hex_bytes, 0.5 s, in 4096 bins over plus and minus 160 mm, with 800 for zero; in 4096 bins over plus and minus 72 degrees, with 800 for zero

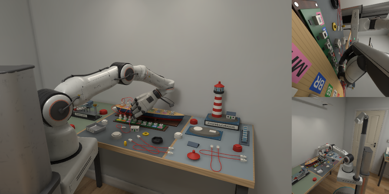R -87 494 1200, -66 68 31, -45 -3 -89, 0, tips 19 54 156, 27 77 158, 9 64 89, -14 61 80, -31 59 72. Base. Camera 534, -1 29 96, 100 2 0

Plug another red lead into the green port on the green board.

7D17ED7DC800800800FFF7E86E68737CE93987A8007E587C8067D58698057E385C800800800
